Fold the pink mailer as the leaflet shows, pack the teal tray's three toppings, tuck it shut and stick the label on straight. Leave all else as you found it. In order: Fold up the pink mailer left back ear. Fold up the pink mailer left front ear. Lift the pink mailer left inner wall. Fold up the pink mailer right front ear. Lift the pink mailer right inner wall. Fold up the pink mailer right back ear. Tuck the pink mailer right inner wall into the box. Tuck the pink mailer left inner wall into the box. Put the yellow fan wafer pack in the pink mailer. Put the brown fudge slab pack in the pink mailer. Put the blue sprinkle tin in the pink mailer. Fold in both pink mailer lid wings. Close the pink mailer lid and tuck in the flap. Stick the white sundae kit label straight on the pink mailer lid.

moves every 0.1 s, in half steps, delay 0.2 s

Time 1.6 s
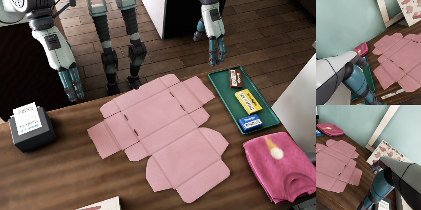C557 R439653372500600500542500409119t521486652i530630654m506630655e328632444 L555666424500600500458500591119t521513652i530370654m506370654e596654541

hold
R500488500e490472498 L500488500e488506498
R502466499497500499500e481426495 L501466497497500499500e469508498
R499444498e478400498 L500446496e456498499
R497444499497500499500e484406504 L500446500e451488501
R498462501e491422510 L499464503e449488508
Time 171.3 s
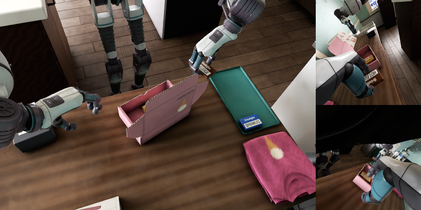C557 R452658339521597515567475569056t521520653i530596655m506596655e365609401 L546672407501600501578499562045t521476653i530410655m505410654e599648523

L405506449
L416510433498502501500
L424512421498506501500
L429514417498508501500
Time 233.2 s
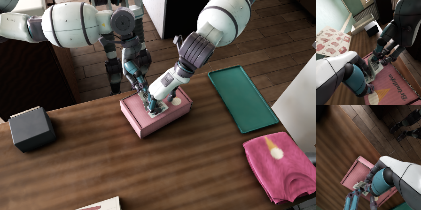C557 R497680383554537424479593531000t521545653i530564654m505564655e367636414 L514685372511599507583488554037t522471653i530415655m505413654e592614473

R503496497t500495500i500506500m500506500
R499494498t500492500i500512500m500514500 L501516502i500492501
R493496509t500492500i500513500m500516500
R485500521i500507500m501514499 Lm500499501
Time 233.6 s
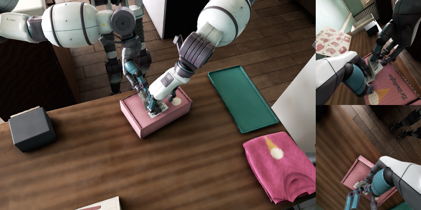C557 R497679382554537424479593531005t521542653i530569654m505568654e367636414 L514685372511599506583488554037t522471653i530414655m506413654e592614473

R478500526t500499500i500503500 Li500492501
R470496526t501501500i500499500m500502500
R443488513m500500501 Li500492501
R417476498t500501500m500496501 L500512504
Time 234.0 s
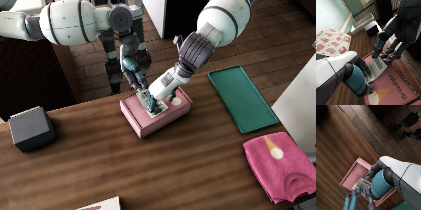C557 R493679387554537424479593531024t521537653i530579655m506584653e362635416 L514685372511599506583488554037t522471653i530414654m506413654e592615473

R414468475m500495501 L495500513i500492501
R425464455 L485488526
R433460443 L478490535
R434460445 L477498538i500503499m500501499
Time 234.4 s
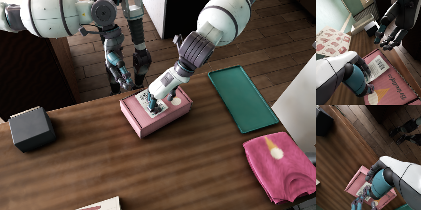C557 R477673385554537424479593531021t521538653i530578655m506579655e345623420 L513684374511599507583487554040t522471653i530408655m506412655e594614474

R433462448 L484516528i500506499
R437464453 L491520515i500506499
R461478469 L490504513
R486496488 L484488524i500502500
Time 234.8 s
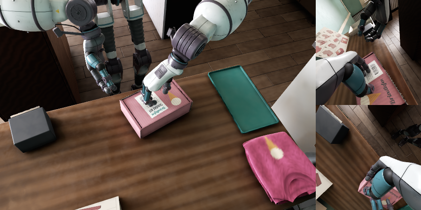C557 R463665373554537424479593531020t521538653i530578655m506578655e332609424 L509685380512599507583486554039t522471653i530411654m506413654e595615476

L478488535e510492509
L477500538e508496510
L485516526
L494526511
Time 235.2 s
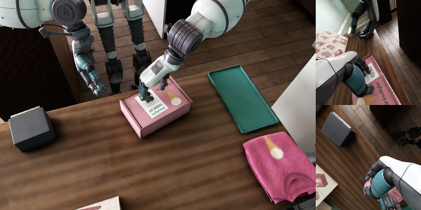C557 R460663370554537424479593531020t521538653i530578655m506578655e331607424 L505683386512599507583486554038t522471653i530413654m506413654e596614478

R499502498 L498518501
L500510500
Li500498501
Lm500499501
